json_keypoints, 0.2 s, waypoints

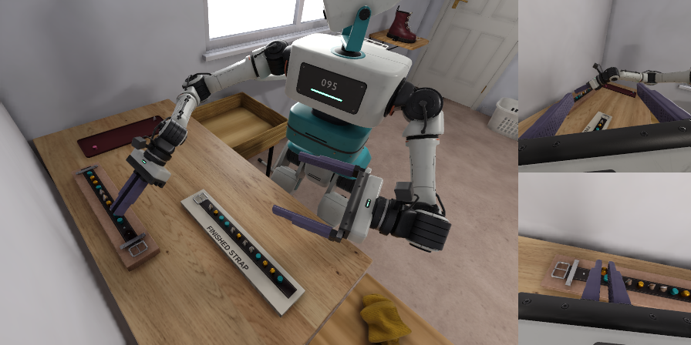R 698 -299 93, 77 -9 -63, -11 -99 0, 13. L 489 99 303, 16 -98 -7, -93 -18 33, 128. Base. Camera 862 252 692, -62 -39 -68, -60 80 8
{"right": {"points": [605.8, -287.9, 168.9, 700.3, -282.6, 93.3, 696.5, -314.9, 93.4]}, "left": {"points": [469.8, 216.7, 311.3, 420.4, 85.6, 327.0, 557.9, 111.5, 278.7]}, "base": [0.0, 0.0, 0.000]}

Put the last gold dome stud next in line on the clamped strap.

{"right": {"points": [616.1, -273.8, 149.1, 709.8, -270.6, 73.6, 708.4, -290.6, 73.6]}, "left": {"points": [469.2, 217.1, 311.4, 419.8, 86.0, 327.2, 557.3, 111.9, 279.0]}, "base": [0.0, 0.0, 0.001]}
